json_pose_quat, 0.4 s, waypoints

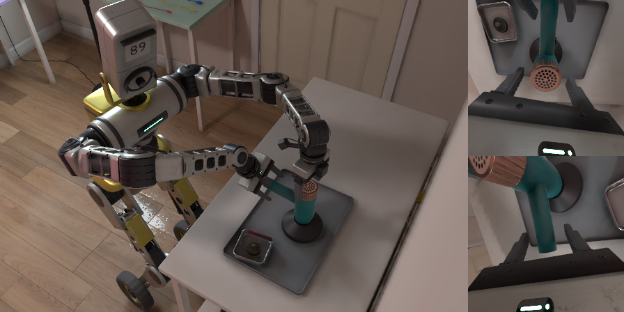R 459 147 935, 33 47 -82, 9 -88 -47, 70. L 567 163 1005, 0 0 -100, 1 100 0, 84. Base. Camera 971 -577 2007, -47 50 -73, 75 66 -3
{"right": {"position": [0.459, 0.147, 0.935], "rotation": [0.247, -0.954, -0.002, -0.172], "gripper": 0.070}, "left": {"position": [0.567, 0.163, 1.005], "rotation": [0.001, -0.007, -1.000, 0.001], "gripper": 0.084}, "base": [0.000, 0.000, 0.000]}

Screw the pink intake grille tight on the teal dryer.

{"right": {"position": [0.439, 0.117, 0.983]}, "left": {"position": [0.536, 0.181, 1.045], "rotation": [-0.093, -0.007, -0.996, 0.005]}}
